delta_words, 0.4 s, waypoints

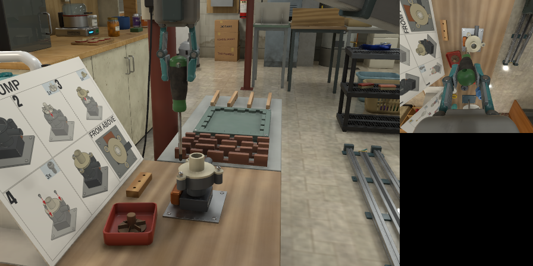R -38 132 666, 0 100 0, 99 0 -14, 32. Base. Camera 407, 0 35 94, 100 0 0

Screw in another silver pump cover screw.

R right 2 down 3 near 23 ccw 60 close 32 B500500500
